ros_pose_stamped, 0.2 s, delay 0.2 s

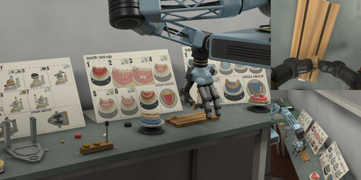R 447 -82 73, 9 -1 -100, -99 7 -9, 8, tips 0 -18 158, 30 96 176, 0 14 160, -30 97 175. Camera -631 1381 600, 68 -69 -25, -71 -70 1
pose: {position: {x: 0.4471, y: -0.0816, z: 0.0731}, orientation: {x: -0.683, y: 0.729, z: -0.035, w: 0.027}}
gripper: {position: 0.0082}
thumb: {thumb_x: 0.0000, thumb_y: -0.0177, thumb_z: 0.1580}
index: {index_x: 0.0303, index_y: 0.0960, index_z: 0.1758}
middle: {middle_x: 0.0000, middle_y: 0.0137, middle_z: 0.1598}
ring: {ring_x: -0.0303, ring_y: 0.0971, ring_z: 0.1750}

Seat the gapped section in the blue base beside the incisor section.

pose: {position: {x: 0.4617, y: -0.0249, z: 0.0961}, orientation: {x: -0.782, y: 0.621, z: -0.028, w: 0.029}}
gripper: {position: 0.0000}
thumb: {thumb_x: 0.0000, thumb_y: -0.0121, thumb_z: 0.1550}
index: {index_x: 0.0303, index_y: 0.0949, index_z: 0.1764}
middle: {middle_x: 0.0000, middle_y: 0.0072, middle_z: 0.1564}
ring: {ring_x: -0.0303, ring_y: 0.0952, ring_z: 0.1758}
